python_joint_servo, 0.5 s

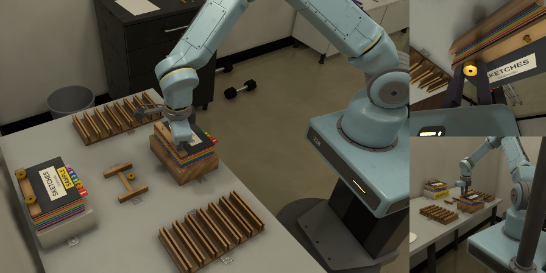R joints 38 49 36 98 -53 54 -168, 580 -133 876, 0 0 -100, -16 -99 0, 21. Torso joints 518. Base. Camera 806 508 1507, -32 -67 -67, -92 39 5
arm.servo_j([0.662, 0.855, 0.634, 1.717, -0.926, 0.934, -2.932])
arm.gripper.move(0.021)
torso.move(0.518)
base.move(0.000, 0.000, 0.000)

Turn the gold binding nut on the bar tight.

arm.servo_j([0.642, 0.842, 0.603, 1.725, -0.891, 0.916, -2.783])
arm.gripper.move(0.013)
